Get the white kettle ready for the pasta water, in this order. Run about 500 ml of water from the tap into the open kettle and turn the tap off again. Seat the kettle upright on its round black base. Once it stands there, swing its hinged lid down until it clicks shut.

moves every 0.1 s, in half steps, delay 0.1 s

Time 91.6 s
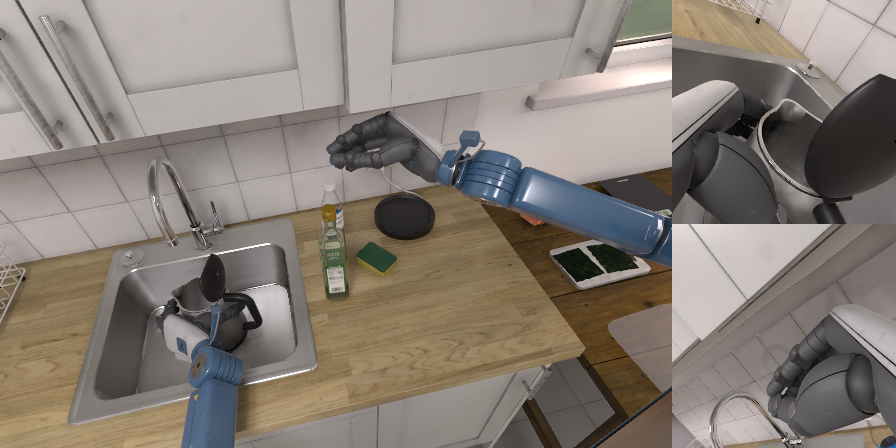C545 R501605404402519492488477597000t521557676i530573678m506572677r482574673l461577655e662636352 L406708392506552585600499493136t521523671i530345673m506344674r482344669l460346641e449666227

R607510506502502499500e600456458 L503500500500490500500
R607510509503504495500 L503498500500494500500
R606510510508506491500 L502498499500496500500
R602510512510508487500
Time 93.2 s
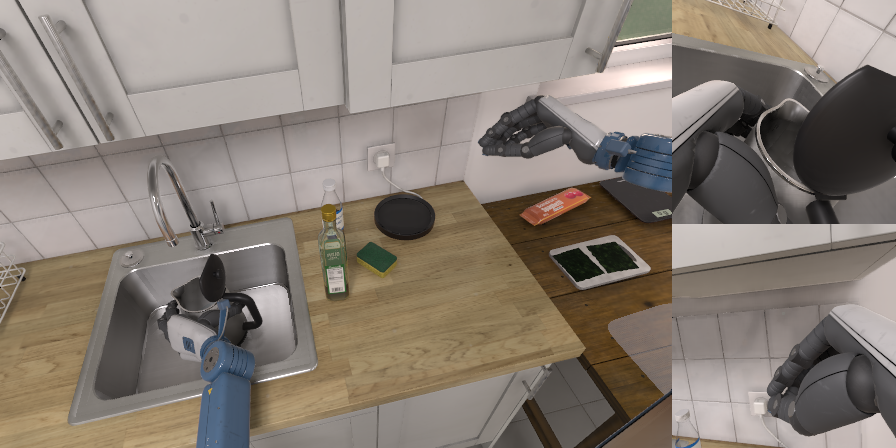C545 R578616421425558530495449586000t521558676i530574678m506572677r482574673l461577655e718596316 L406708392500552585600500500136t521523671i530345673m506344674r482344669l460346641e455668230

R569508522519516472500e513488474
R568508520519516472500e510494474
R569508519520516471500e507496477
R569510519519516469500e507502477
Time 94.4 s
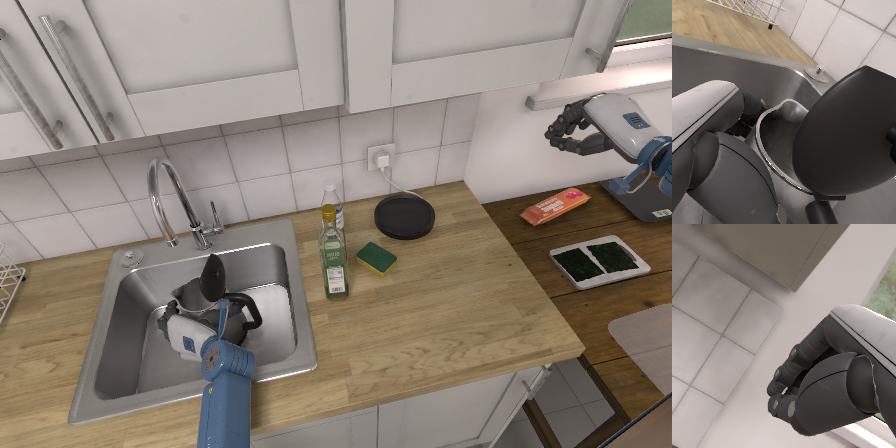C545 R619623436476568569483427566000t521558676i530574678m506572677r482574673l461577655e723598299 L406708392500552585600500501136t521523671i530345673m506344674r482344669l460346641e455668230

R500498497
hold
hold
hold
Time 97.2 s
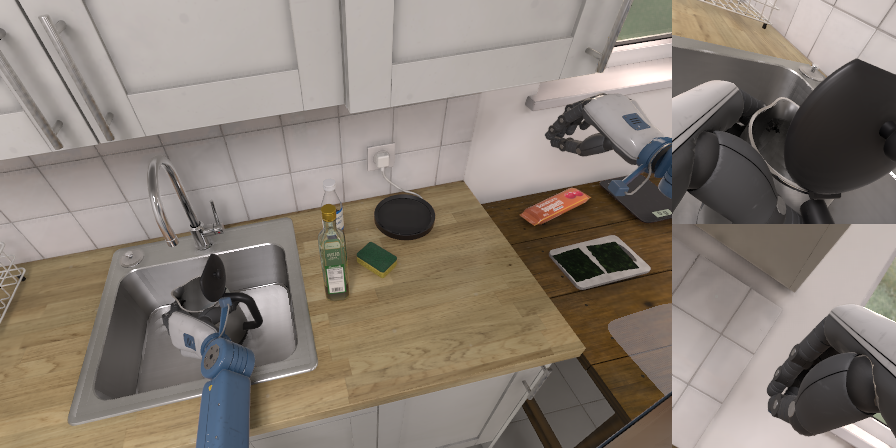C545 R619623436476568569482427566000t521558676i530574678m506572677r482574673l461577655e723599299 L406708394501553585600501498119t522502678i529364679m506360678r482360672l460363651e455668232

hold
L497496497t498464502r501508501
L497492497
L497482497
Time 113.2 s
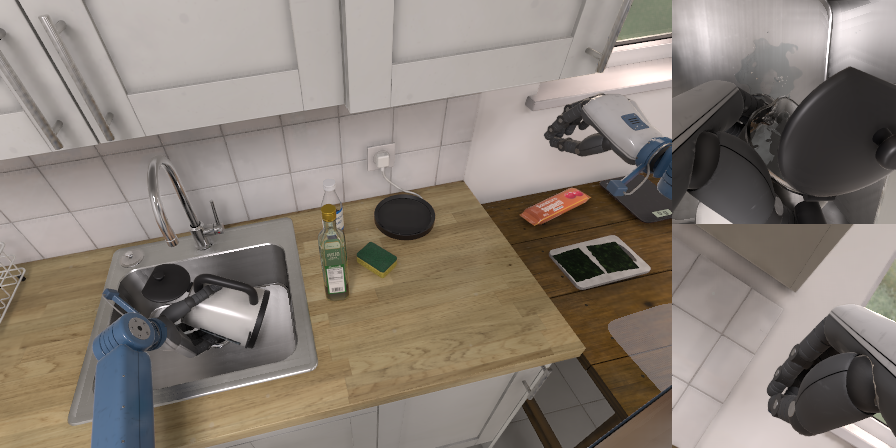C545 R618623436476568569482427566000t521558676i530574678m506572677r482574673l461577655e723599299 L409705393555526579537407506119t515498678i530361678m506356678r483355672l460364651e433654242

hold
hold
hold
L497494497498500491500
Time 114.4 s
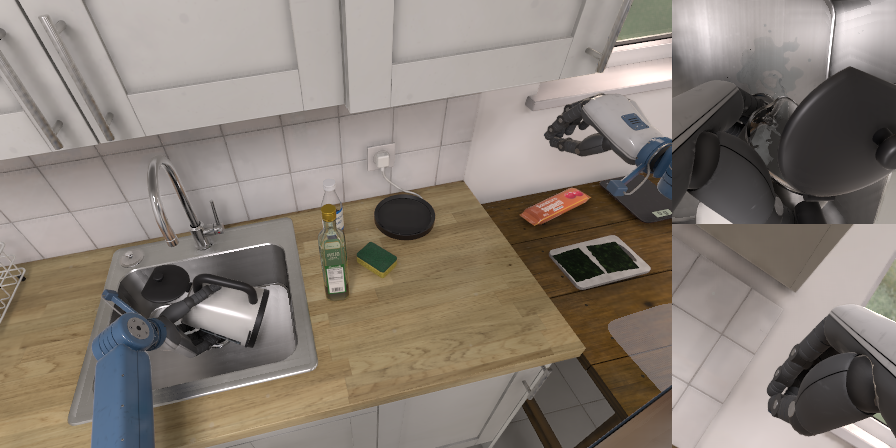C545 R618623436476568569482427566000t521558676i530574678m506572677r482574673l461577655e723599299 L409706393555526580535406506119t515498678i530361678m506356678r483355672l460364651e433654243

L499492496
hold
hold
hold
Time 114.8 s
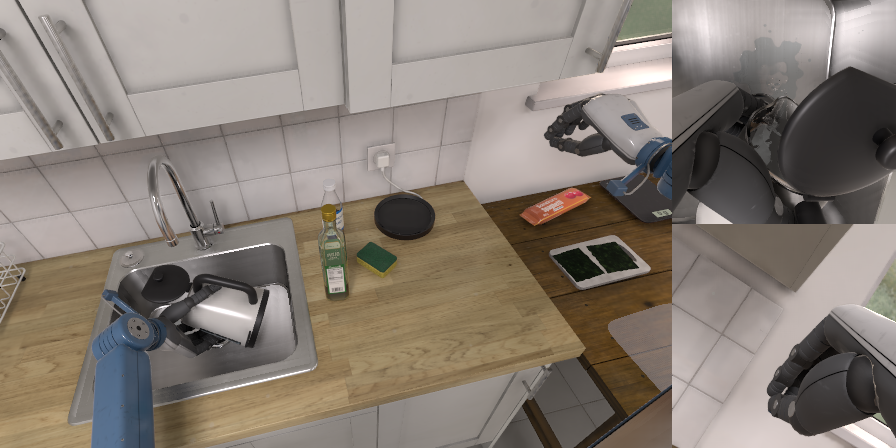C545 R618623436476568569482427566000t521558676i530574678m506572677r482574673l461577655e723599299 L408706393555526580535406506119t515498678i530361678m506356678r483355672l460364651e433654243

hold
hold
hold
hold
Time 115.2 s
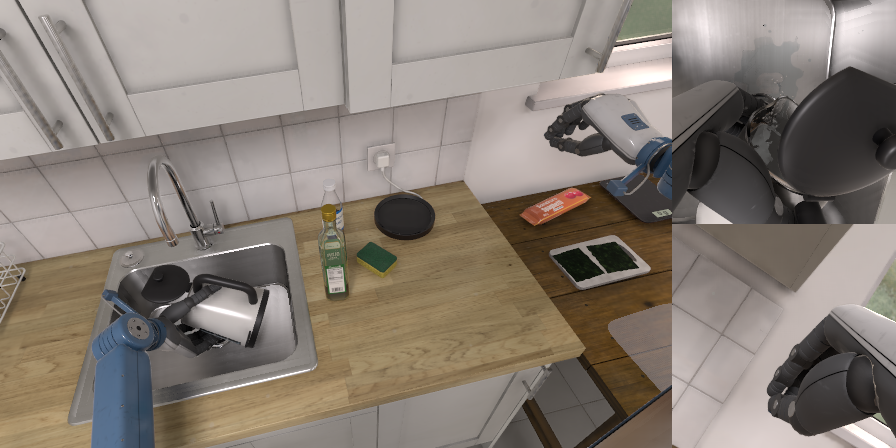C545 R618623436476568569482427566000t521558676i530574678m506572677r482574673l461577655e723599299 L409706393555526580535406506119t515498678i530361678m506356678r483355672l460364651e433654243

hold
hold
hold
hold
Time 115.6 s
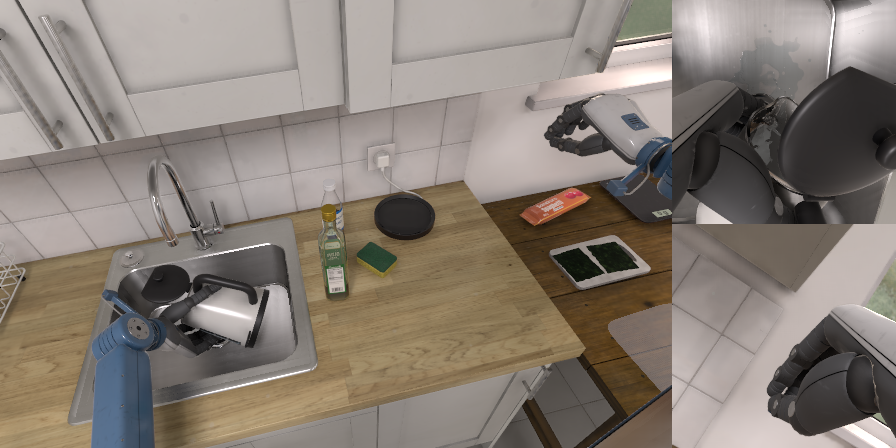C545 R618623436476568569482427566000t521558676i530574678m506572677r482574673l461577655e723599299 L408706393555526580535406506119t515498678i530361678m506356678r483355672l460364651e433654243

hold
hold
hold
L502488496499500496500
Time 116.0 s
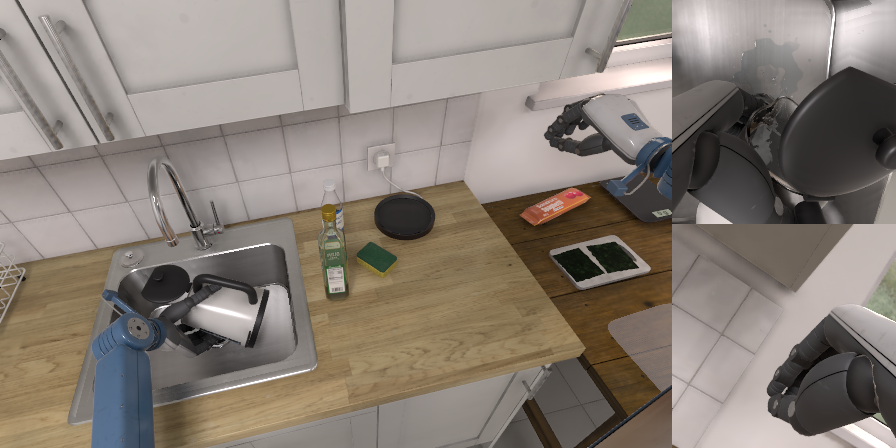C545 R618623436476568569482427566000t521558676i530574678m506572677r482574673l461577655e723599299 L408706393555526580535406506119t515498678i530361678m506356678r483355672l460364651e433654243

L502484496499500498500
L502482496500500503500
L503482495499500506500
L506482495501500507500
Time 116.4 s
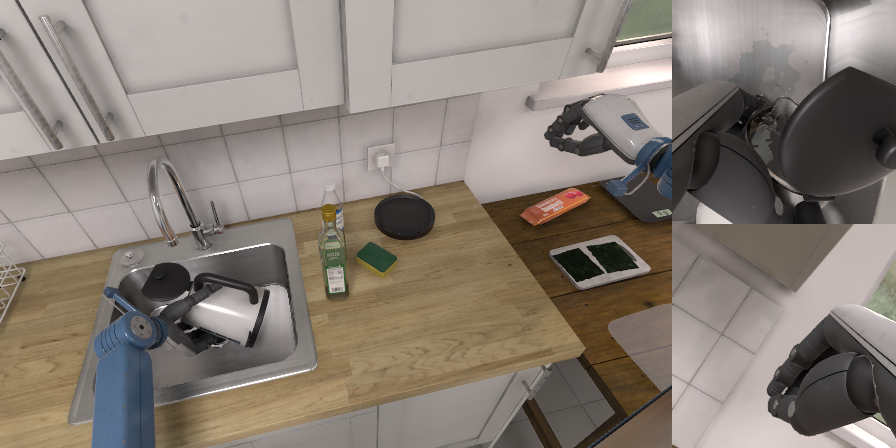C545 R618623436476568569482427566000t521558676i530574678m506572677r482574673l461577655e723599299 L409704393554528580539408506119t515498678i530361678m506356678r483355672l460364651e433654241

L506482495501500507500e495498494
L506482495501500507500e495498494
L505480496499500508500e498496494
L505480496499500508500e500498497
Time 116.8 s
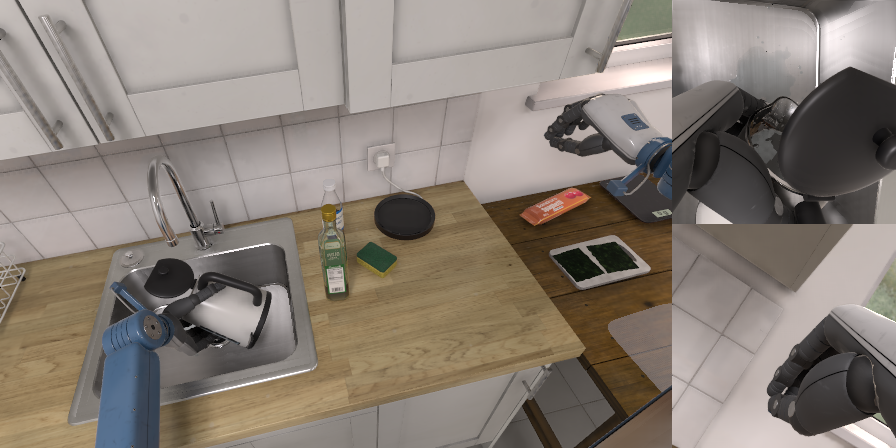C545 R618623436476568569482427566000t521558676i530574678m506572677r482574673l461577655e723599299 L410702392550533580549413505119t515498678i530361678m506356678r483355672l460364651e433654238

L505480496501500507500e500500497
L505484496501500507500e500500497
L502484496499500506500e500498500
L502486496500500503500e500498500
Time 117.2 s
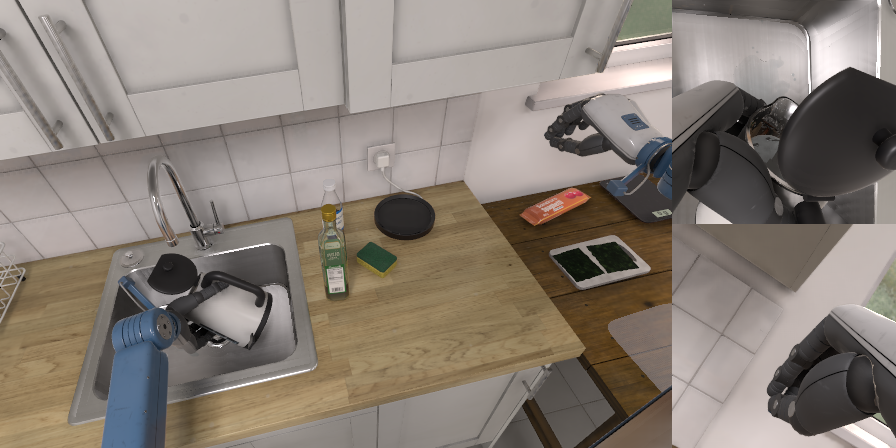C545 R618623436476568569482427566000t521558676i530574678m506572677r482574673l461577655e723599299 L411700392546537580558419504119t515498678i530361678m506356678r483355672l460364651e433655236

L502488496500500500500e500498503
Le499498506
hold
hold
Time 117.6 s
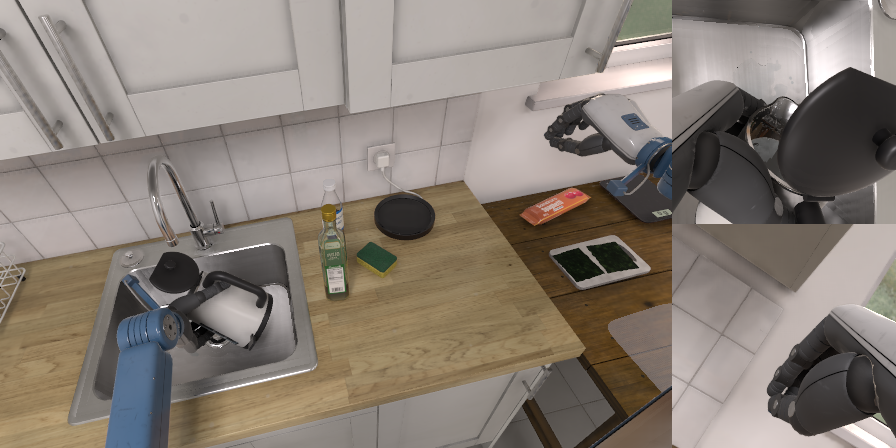C545 R618623436476568569482427566000t521558676i530574678m506572677r482574673l461577655e723599299 L412700392545539581561421504119t515498678i530361678m506356678r483355672l460364651e433655235

L499490496499500496500
hold
L499492496
hold
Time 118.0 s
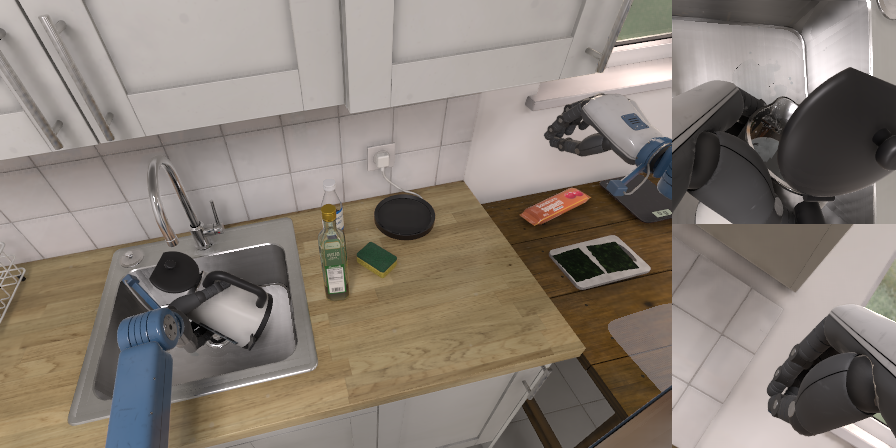C545 R618623436476568569482427566000t521558676i530574678m506572677r482574673l461577655e723599299 L412700392545539581561421504119t515498678i530361678m506356678r483355672l460364651e433655235

hold
hold
hold
hold
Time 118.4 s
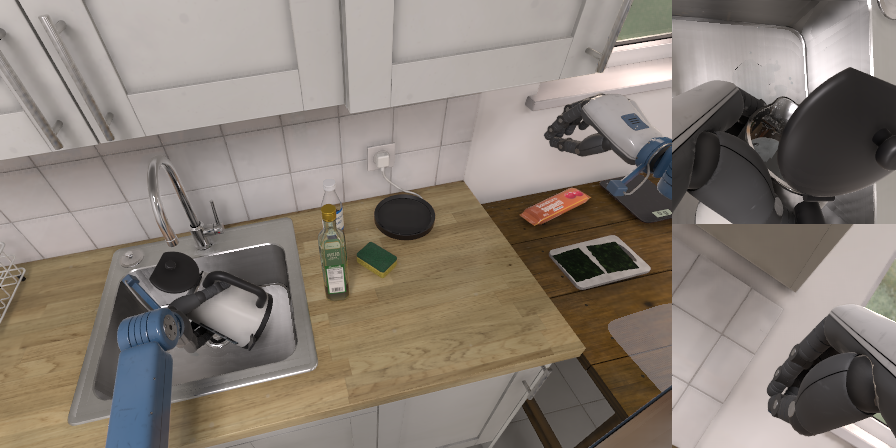C545 R618623436476568569482427566000t521558676i530574678m506572677r482574673l461577655e723599299 L411700392545539581561421504119t515498678i530361678m506356678r483355672l460364651e433655235

hold
hold
hold
hold
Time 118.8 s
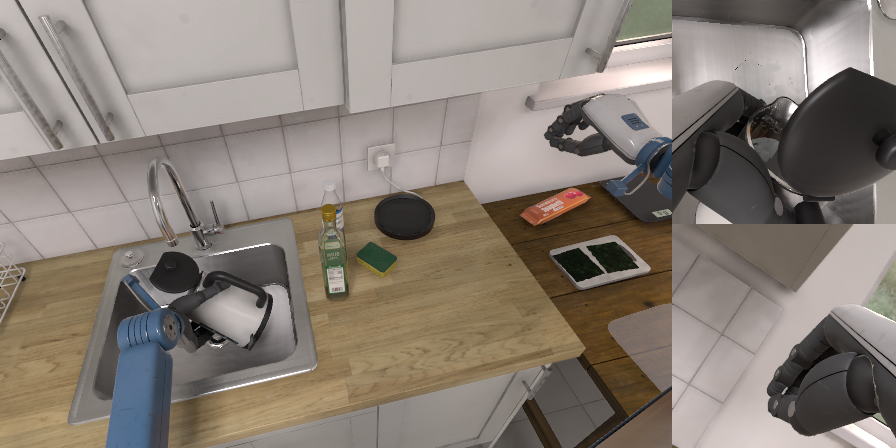C545 R618623436476568569482427566000t521558676i530574678m506572677r482574673l461577655e723599299 L411700392545539581561421504119t515498678i530361678m506356678r483355672l460364651e433655235

hold
hold
hold
hold
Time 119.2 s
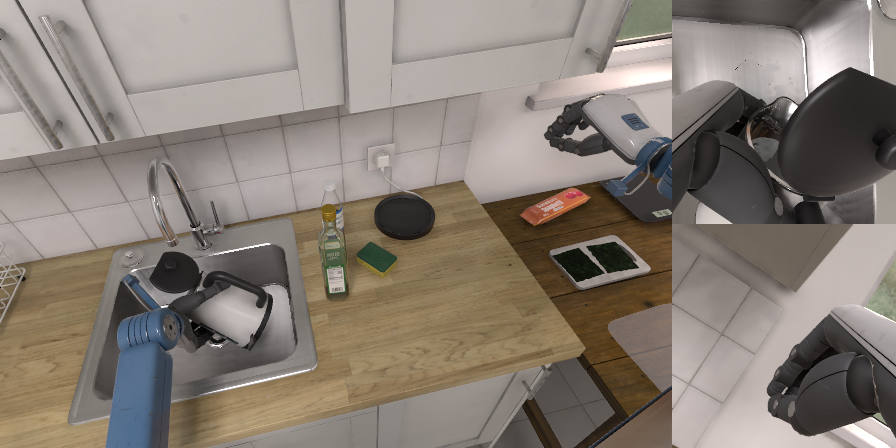C545 R618623436476568569482427566000t521558676i530574678m506572677r482574673l461577655e723599299 L411700392545539581561421504119t515498678i530361678m506356678r483355672l460364651e433655235

hold
hold
hold
hold
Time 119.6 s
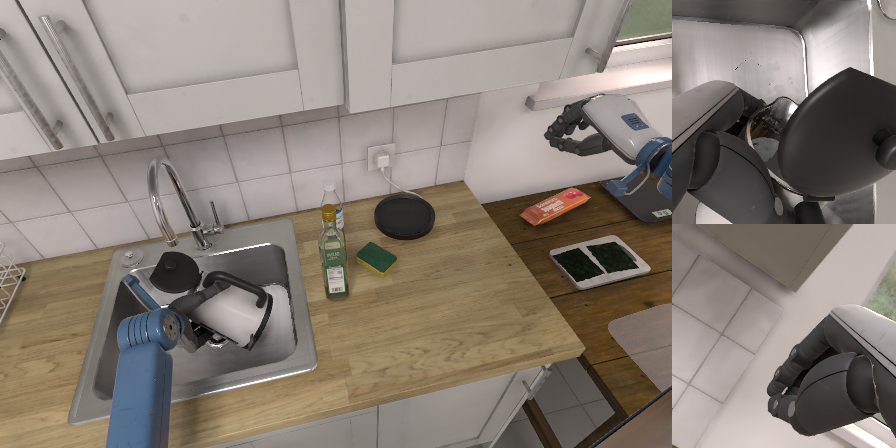C545 R618623436476568569482427566000t521558676i530574678m506572677r482574673l461577655e723599299 L411700392545539581561421504119t515498678i530361678m506356678r483355672l460364651e433655235

hold
hold
L499492496499500493500
L497494497498500491500
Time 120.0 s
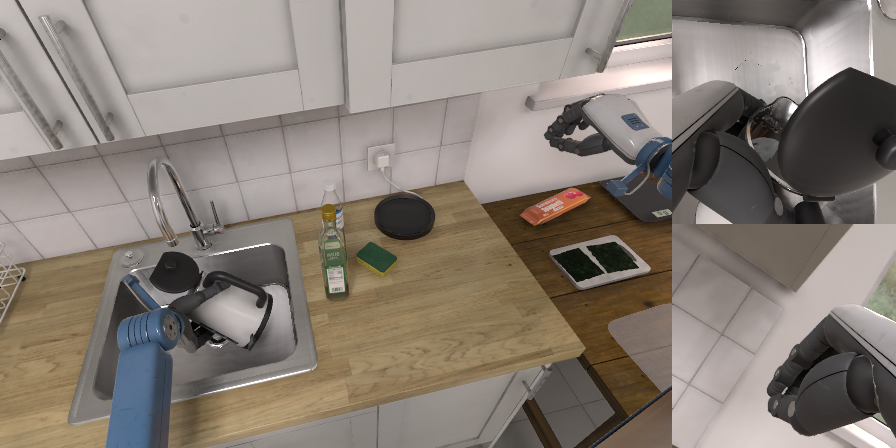C545 R618623436476568569482427566000t521558676i530574678m506572677r482574673l461577655e723599299 L411700392545538581561421504119t515498678i530361678m506356678r483355672l460364651e433655235

L496496495498500488500
L495496497499500486500
L495500497498500481500
L495502497496500480500
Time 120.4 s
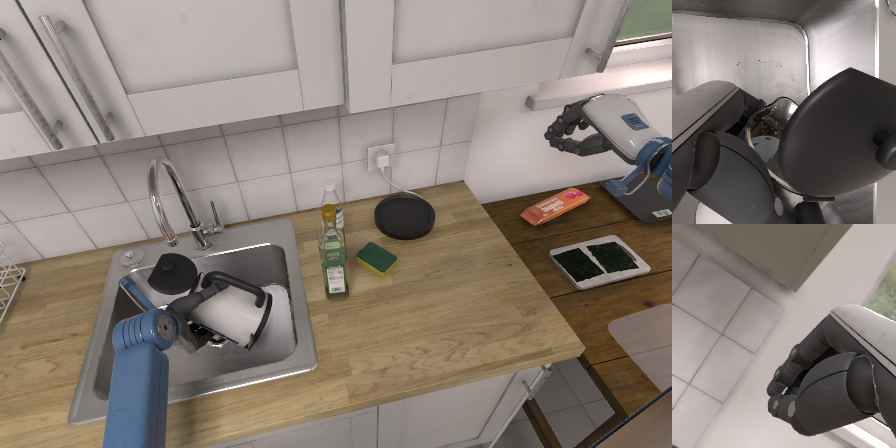C545 R618623436476568569482427566000t521558676i530574678m506572677r482574673l461577655e723599299 L411701393547536581557418504119t515498678i530361678m506356678r483355672l460364651e433655236

L495504497496500480500
L493502495496500480500
L493502495496500480500
L493504495496500480500
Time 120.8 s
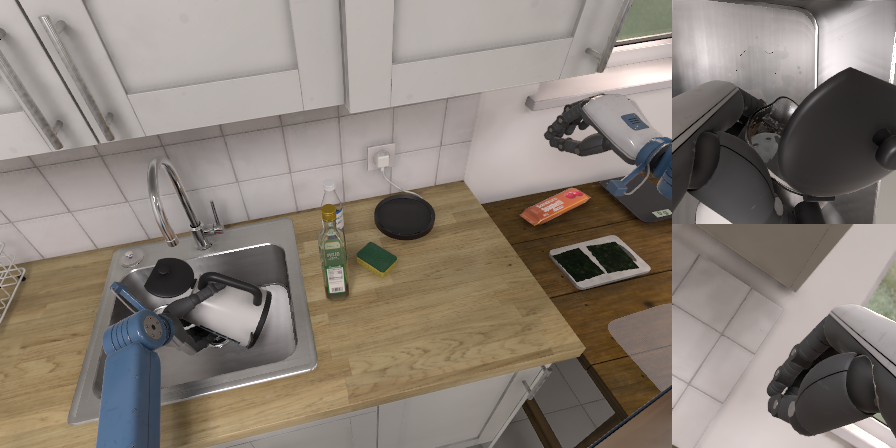C545 R618623436476568569482427566000t521558676i530574678m506572677r482574673l461577655e723599299 L410703393551531580547412505119t515498678i530361678m506356678r483355672l460364651e433655238

L495502497496500483500
L496500498496500485500
L496498498497500487500
R502496496 L496500495497500487500
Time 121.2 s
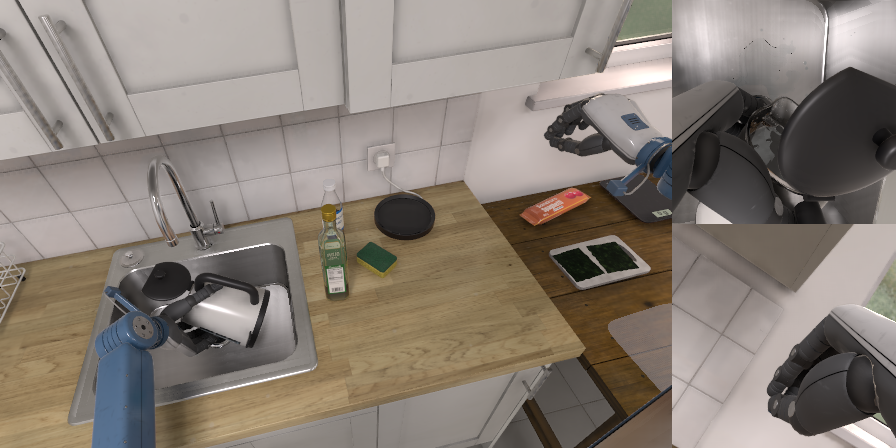C545 R618623436476568569482427566000t521558676i530574678m506572677r482574673l461577655e723599299 L409705393554528580539408506119t515498678i530361678m506356678r483355672l460364651e433654241

L496498495497498487500
L496496495497498487500e496490514
L495498497498500488500
L495498497498500488500
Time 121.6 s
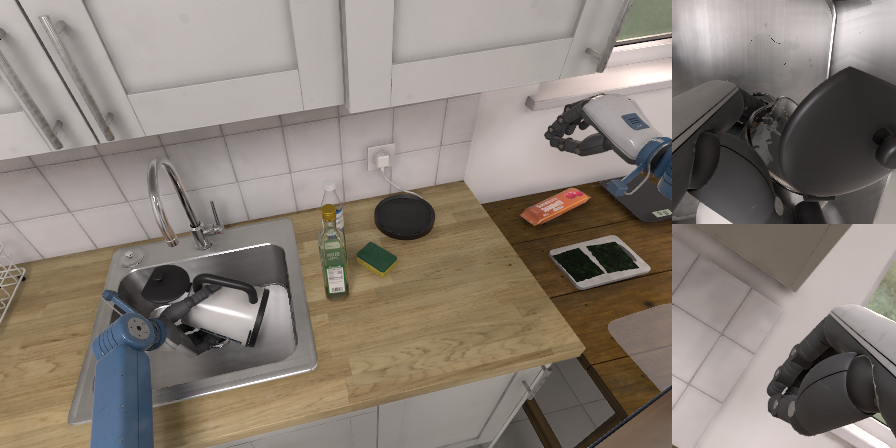C545 R618623436476568569482427566000t521558676i530574678m506572677r482574673l461577655e723599299 L408706393555525580534406507119t515498678i530361678m506356678r483355672l460364651e433653242

L497498497498500488500
L497498497497500490500
L497496497497500490500
hold
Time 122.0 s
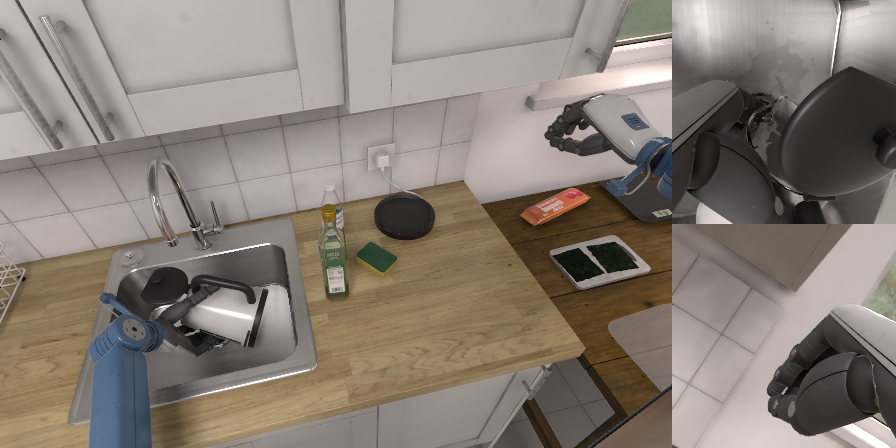C545 R618623436476568569482427566000t521558676i530574678m506572677r482574673l461577655e723599299 L408707393556523580530405507119t515498678i530361678m506356678r483355672l460364651e433653244

hold
hold
hold
hold
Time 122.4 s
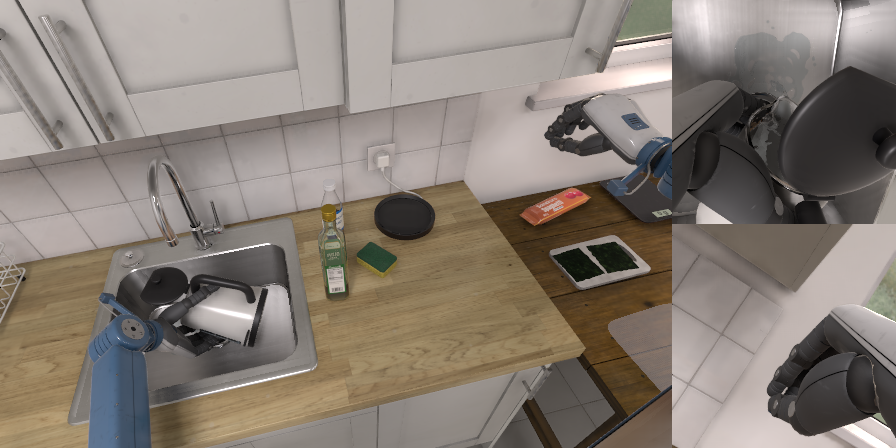C545 R618623436476568569482427566000t521558676i530574678m506572677r482574673l461577655e723599299 L408707393556523580529405507119t516498678i530361678m506356678r483355672l460364651e433653244

hold
hold
L499492496
hold
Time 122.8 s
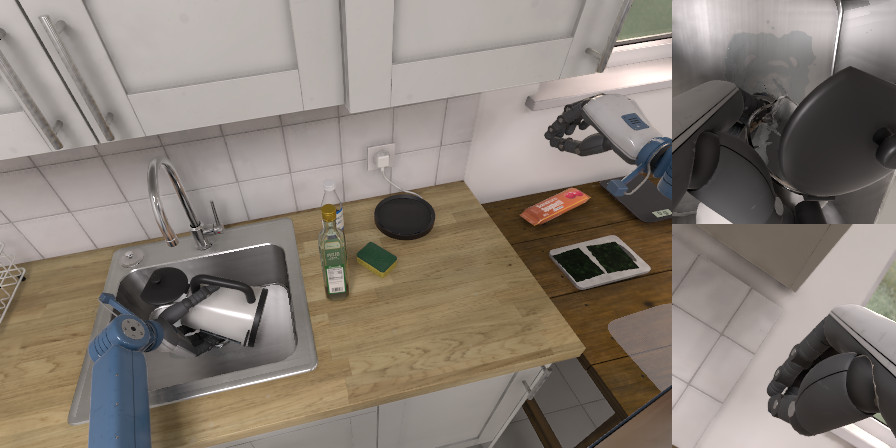C545 R618623436476568569482427566000t521558676i530574678m506572677r482574673l461577655e723599299 L408707393556523580529405507119t516498678i530361678m506356678r483355672l460364651e433653244

hold
hold
hold
hold
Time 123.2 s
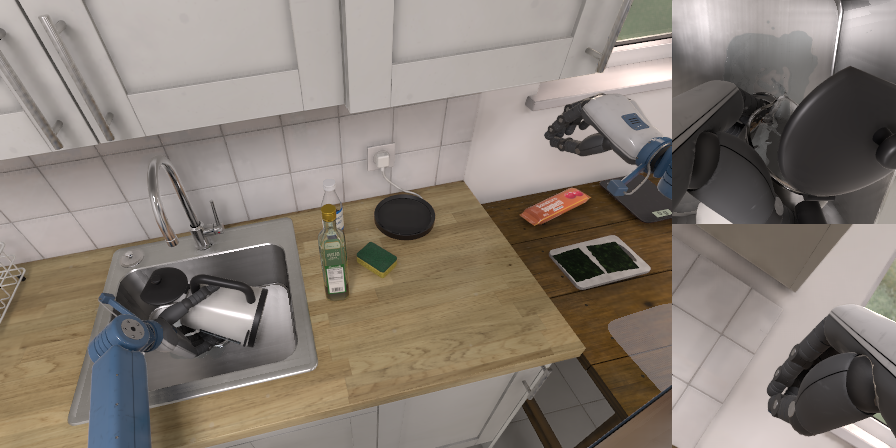C545 R618623436476568569482427566000t521558676i530574678m506572677r482574673l461577655e723599299 L408707393556523580529405507119t516498678i530361678m506356678r483355672l460364651e433653244

hold
hold
hold
hold
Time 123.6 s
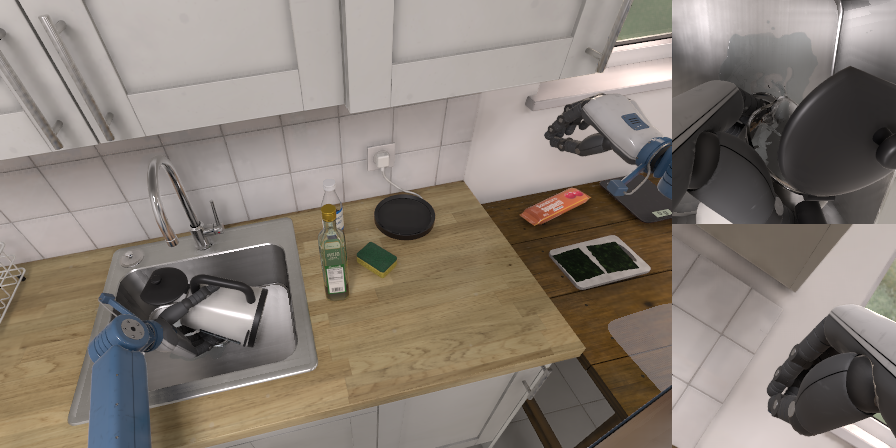C545 R618623436476568569482427566000t521558676i530574678m506572677r482574673l461577655e723599299 L408707393556523580529405507119t516498678i530361678m506356678r483355672l460364651e433653244

hold
hold
hold
hold
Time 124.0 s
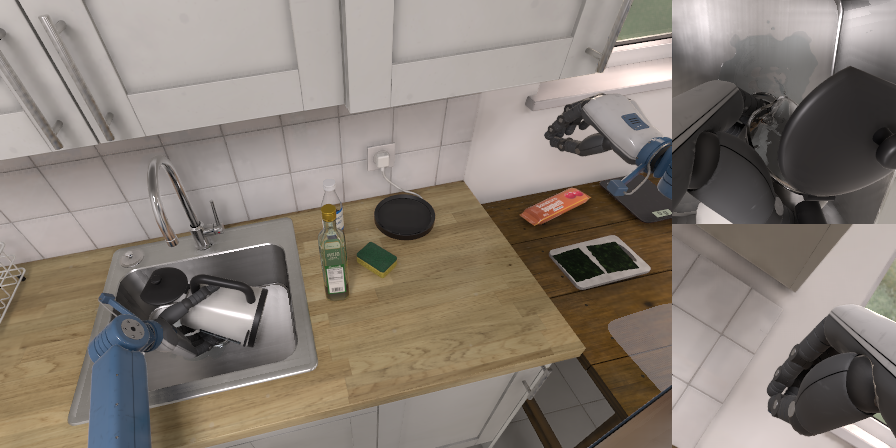C545 R618623436476568569482427566000t521558676i530574678m506572677r482574673l461577655e723599299 L408707393556523580529405507119t516498678i530361678m506356678r483355672l460364651e433653244

hold
hold
hold
hold
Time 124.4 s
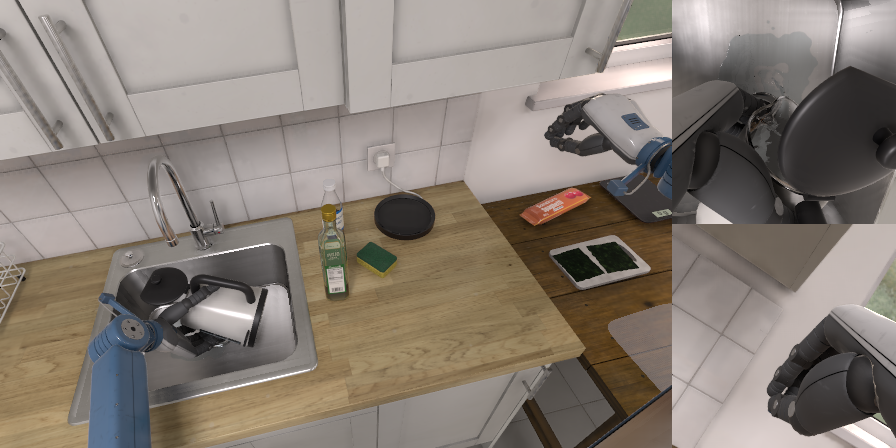C545 R618623436476568569482427566000t521558676i530574678m506572677r482574673l461577655e723599299 L408707393556523580529405507119t516498678i530361678m506356678r483355672l460364651e433653244

hold
hold
hold
hold
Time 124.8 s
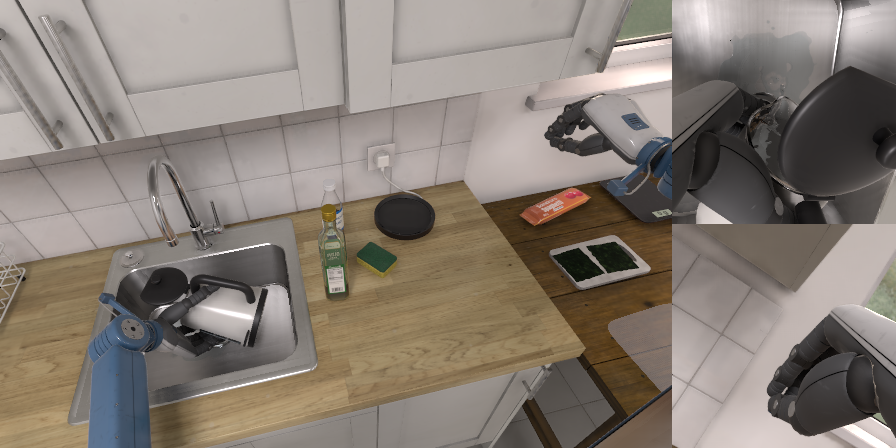C545 R618623436476568569482427566000t521558676i530574678m506572677r482574673l461577655e723599299 L408707393556523580529405507119t516498678i530361678m506356678r483355672l460364651e433653244

hold
hold
hold
hold
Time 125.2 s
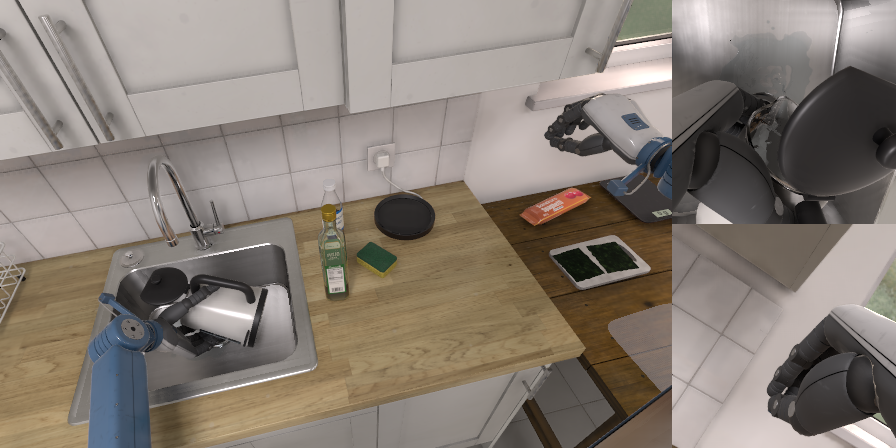C545 R618623436476568569482427566000t521558676i530574678m506572677r482574673l461577655e723599299 L408707393556523580529405507119t516498678i530361678m506356678r483355672l460364651e433653244

hold
hold
hold
hold
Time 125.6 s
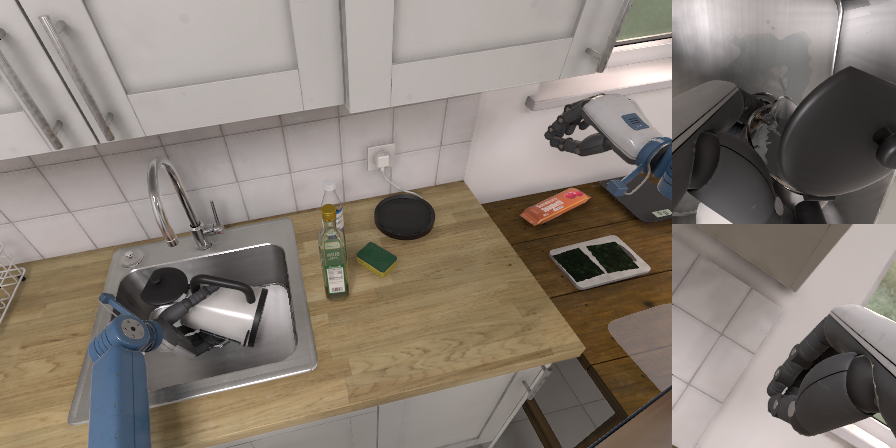C545 R618623436476568569482427566000t521558676i530574678m506572677r482574673l461577655e723599299 L408707393556523580529405507119t516498678i530361678m506356678r483355672l460364651e433653244

hold
hold
hold
hold
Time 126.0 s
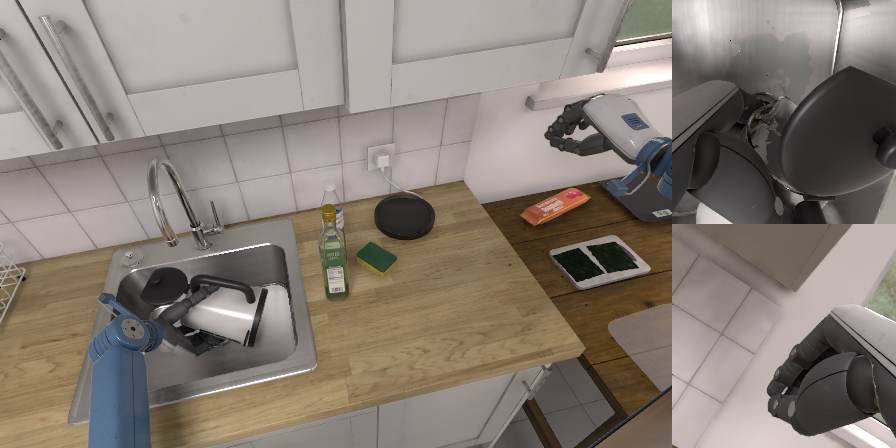C545 R618623436476568569482427566000t521558676i530574678m506572677r482574673l461577655e723599299 L408707393556523580529405507119t516498678i530361678m506356678r483355672l460364651e433653244

hold
hold
hold
hold
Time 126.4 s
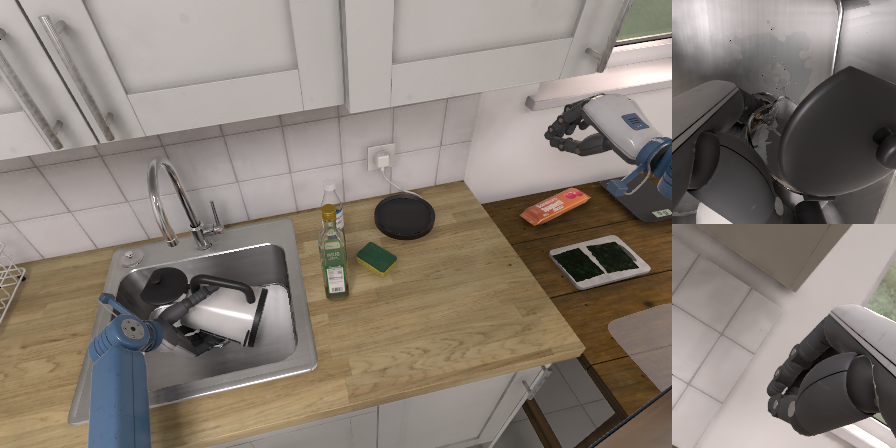C545 R618623436476568569482427566000t521558676i530574678m506572677r482574673l461577655e723599299 L408707393556523580529405507119t516498678i530361678m506356678r483355672l460364651e433653244

hold
hold
hold
hold
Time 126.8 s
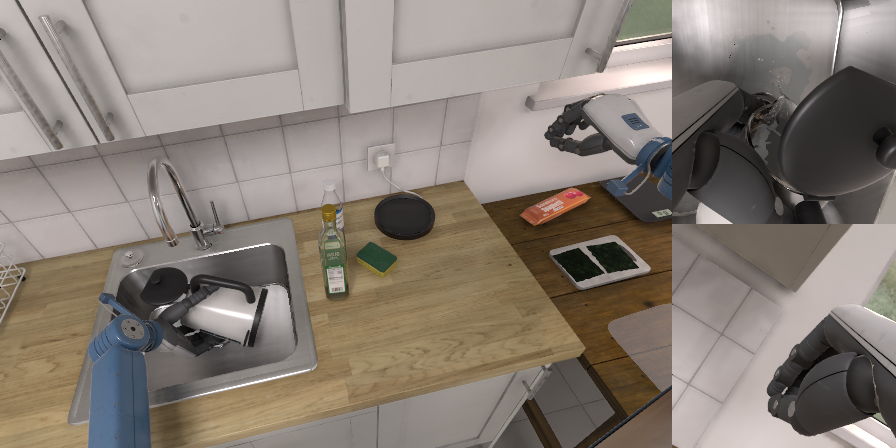C545 R618623436476568569482427566000t521558676i530574678m506572677r482574673l461577655e723599299 L408707393556523580529405507119t516498678i530361678m506356678r483355672l460364651e433653244

hold
hold
hold
hold
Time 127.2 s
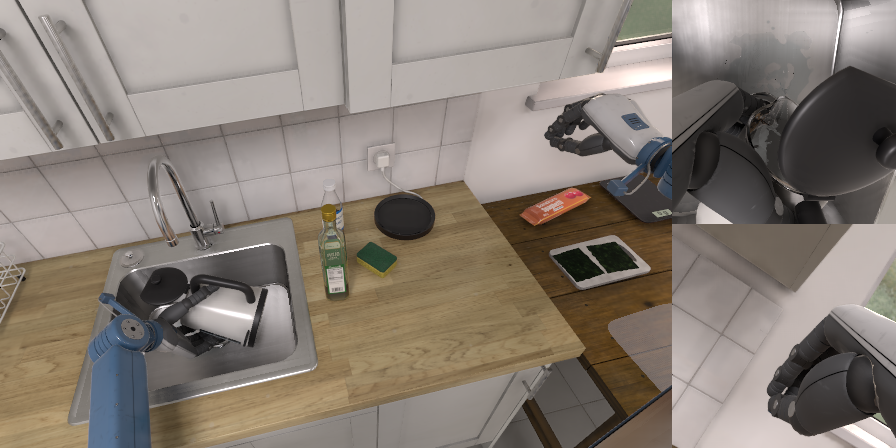C545 R618623436476568569482427566000t521558676i530574678m506572677r482574673l461577655e723599299 L408707393556523580529405507119t516498678i530361678m506356678r483355672l460364651e433653244

hold
hold
hold
hold
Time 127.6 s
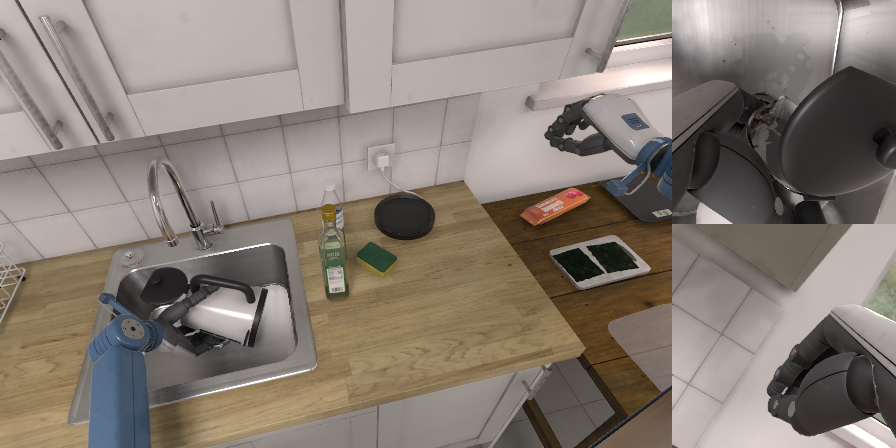C545 R618623436476568569482427566000t521558676i530574678m506572677r482574673l461577655e723599299 L408707393556523580529405507119t516498678i530361678m506356678r483355672l460364651e433653244

hold
hold
hold
hold
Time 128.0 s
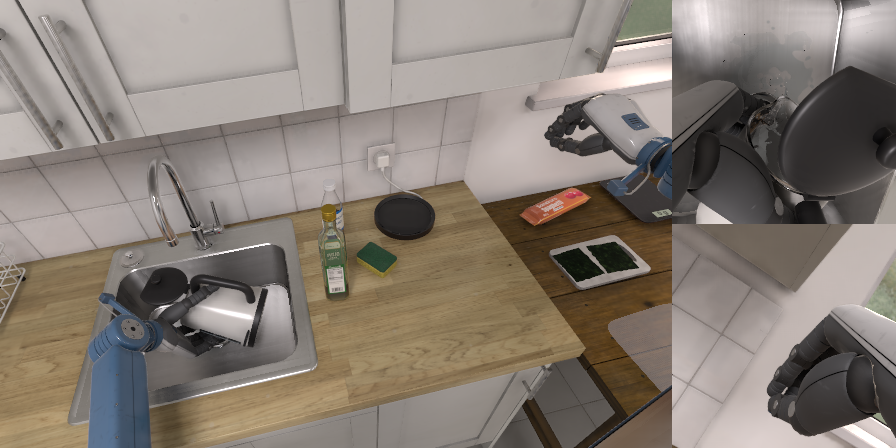C545 R618623436476568569482427566000t521558676i530574678m506572677r482574673l461577655e723599299 L408707393556523580529405507119t516498678i530361678m506356678r483355672l460364651e433653244

hold
hold
hold
hold
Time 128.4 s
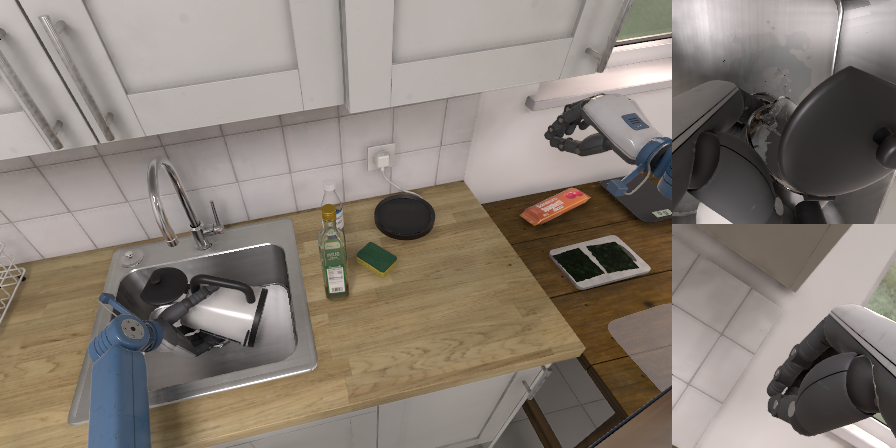C545 R618623436476568569482427566000t521558676i530574678m506572677r482574673l461577655e723599299 L408707393556523580529405507119t516498678i530361678m506356678r483355672l460364651e433653244

hold
hold
hold
hold
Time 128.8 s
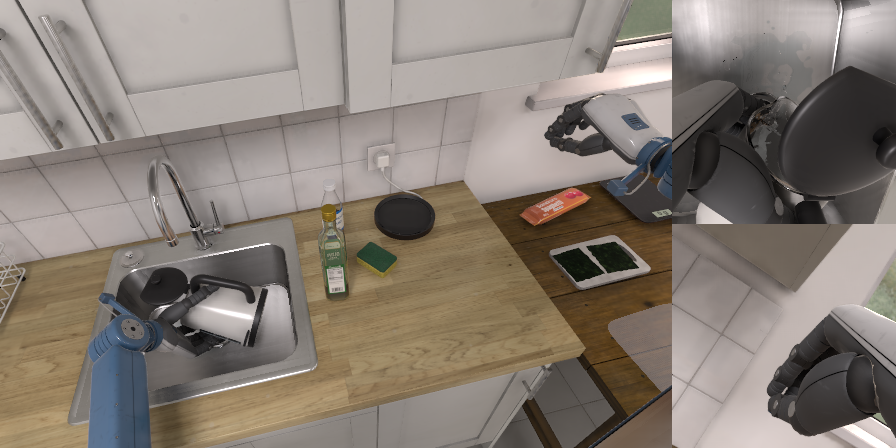C545 R618623436476568569482427566000t521558676i530574678m506572677r482574673l461577655e723599299 L408707393556523580529405507119t516498678i530361678m506356678r483355672l460364651e433653244

hold
hold
hold
L501490494499500496500
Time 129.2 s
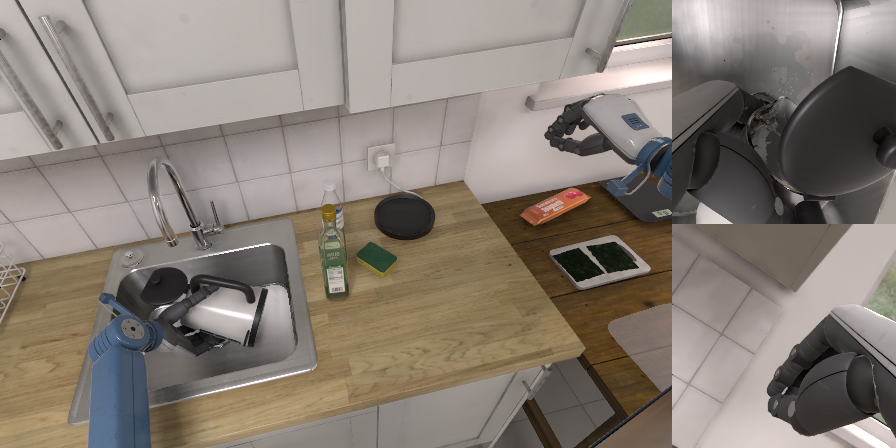C545 R618623436476568569482427566000t521558676i530574678m506572677r482574673l461577655e723599299 L408707393556523580529405507119t516498678i530361678m506356678r483355672l460364651e433653244

L502488493499500498500
L505484493500502503500
L508480494501502507500
L509474495502500512500
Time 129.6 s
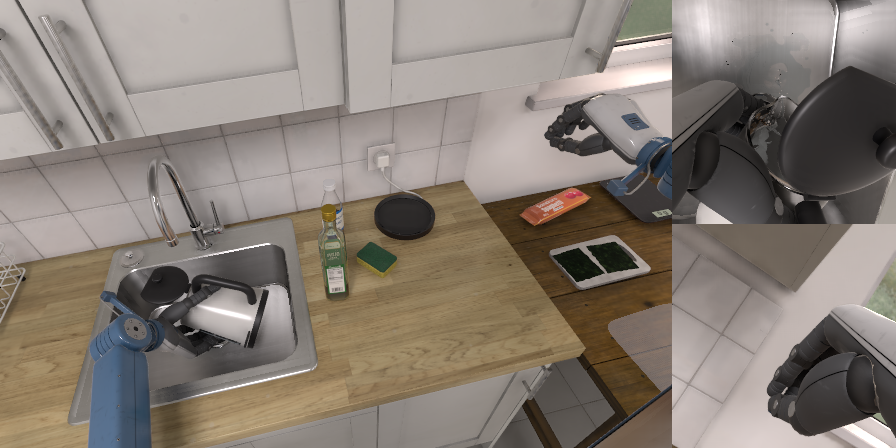C545 R618623436476568569482427566000t521558676i530574678m506572677r482574673l461577655e723599299 L408706392555525579534406506119t516498678i530361678m506356678r483355672l460364651e432653243

L507474497502500512500
L507474497502500512500
L509478495500500513500
L506478495501500514500
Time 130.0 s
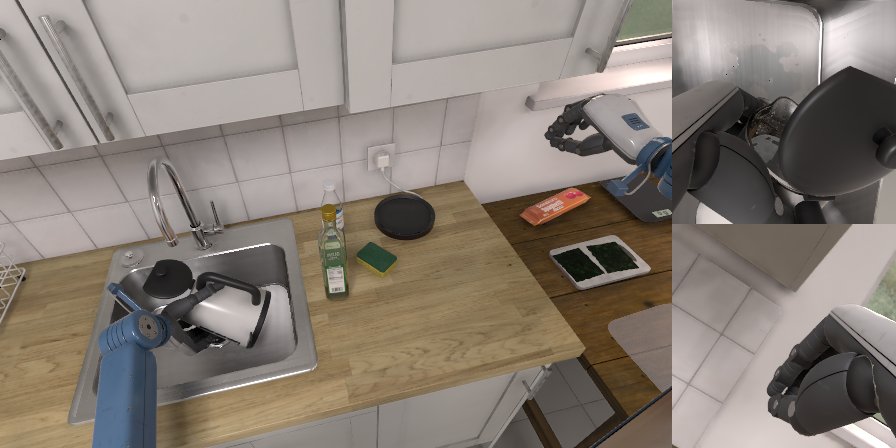C545 R618623436476568569482427566000t521558676i530574678m506572677r482574673l461577655e723599299 L410702392551532580547412505119t516498678i530361678m506356678r483355672l460364651e432654239

L505478496503500513500
L506482495502500512500
L506486495501500507500
L502486496501500504500
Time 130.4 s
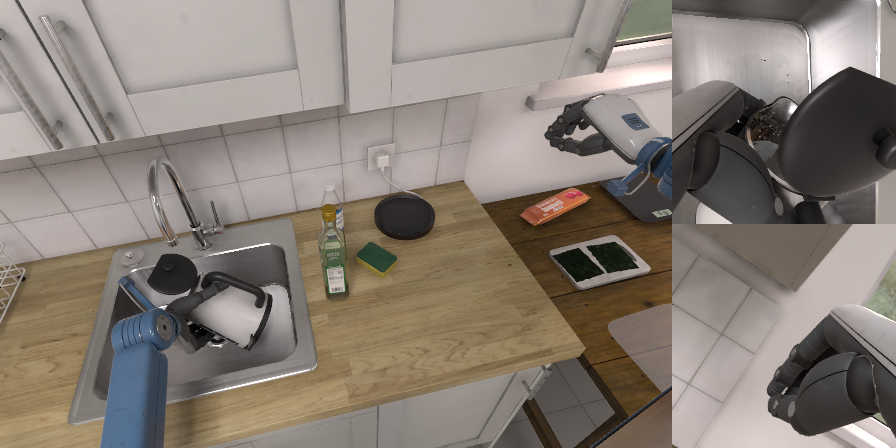C545 R618623436476568569482427566000t521558676i530574678m506572677r482574673l461577655e723599299 L411700392547538580559419504119t515498678i530361678m506356678r483355672l460364651e432655235

L500486497
hold
L500492497499500496500
hold
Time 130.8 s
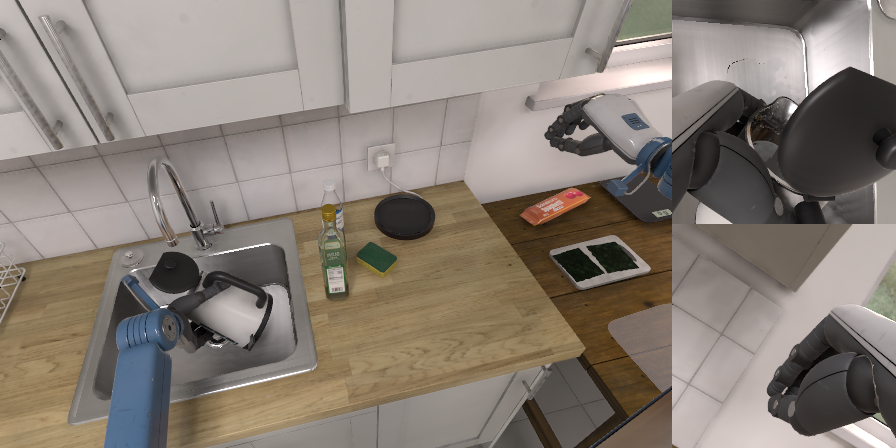C545 R618623436476568569482427566000t521558676i530574678m506572677r482574673l461577655e723599299 L412699392545538580561421503119t515498678i530361678m506356678r483355672l460364651e433655235

L499492496
hold
hold
hold
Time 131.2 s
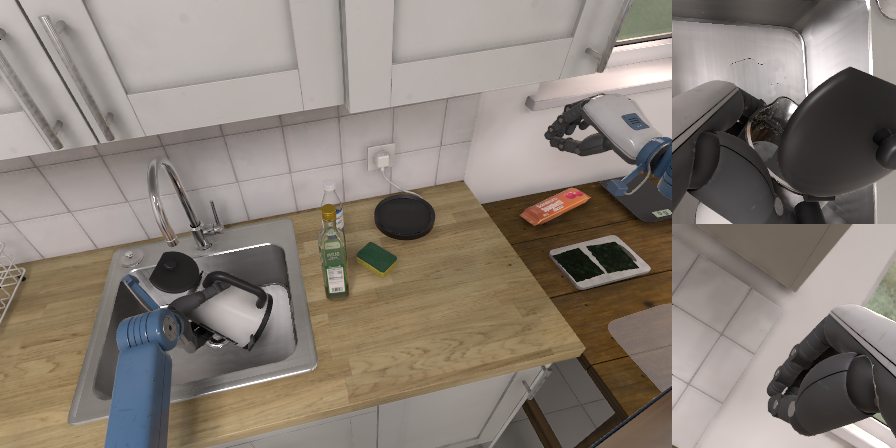C545 R618623436476568569482427566000t521558676i530574678m506572677r482574673l461577655e723599299 L412699392545539580562421503119t515498678i530361678m506356678r483355672l460364651e433655234

hold
hold
hold
hold
